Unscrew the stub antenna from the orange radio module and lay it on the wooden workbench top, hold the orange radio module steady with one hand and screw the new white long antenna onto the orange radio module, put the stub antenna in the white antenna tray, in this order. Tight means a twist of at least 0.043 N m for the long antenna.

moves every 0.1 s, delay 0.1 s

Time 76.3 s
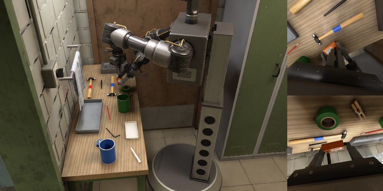C534 R461723625429568482525500403069e517680704 L461711630500600501551499586007e462621572

L501500500500443499500e500500500
L501500500500443499500e501502502
L501500500500443499500e501498501
L501500500500443498500e501498501
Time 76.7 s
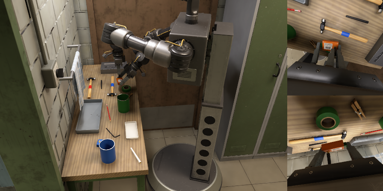C534 R461723625429568482525500403069e517680704 L461711630499600501466499594007e462621573

L501499500500443499500
L501499500500443499500e499503499
L500500500500442499500e499502499
L500500500500443499500e501498501
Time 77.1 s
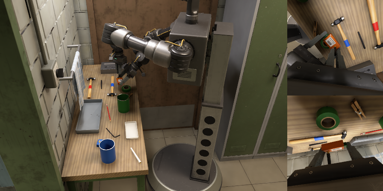C534 R461723625429568482525500403069e517680704 L461711630499600500414499551007e462621573

L501500500500443499500e500500500
L501500500501442499500e499499498
L501500500501443499500e499502499
L500500499500445499500e499502499
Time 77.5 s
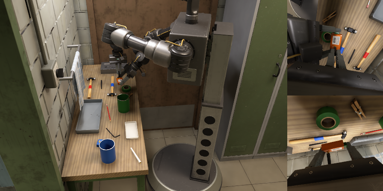C534 R461723625429568482525500403069e517680704 L461711630500600500403500475007e462621573

L500500500500450499500
L500500500500458500500
L500500500500474500500e499504499
L500500499500489500500
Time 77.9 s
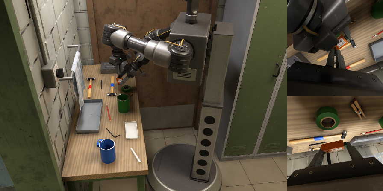C534 R461723625429568482525500403069e517680704 L461711630500600500441500419007e462623572

hold
hold
L500500500
L500499500
L500497500
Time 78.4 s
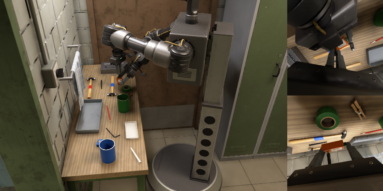C534 R461723625429568482525500403069e517680704 L461711630500600500450500414007e462623572

L500496500
L500495500
L500495500
L500495500
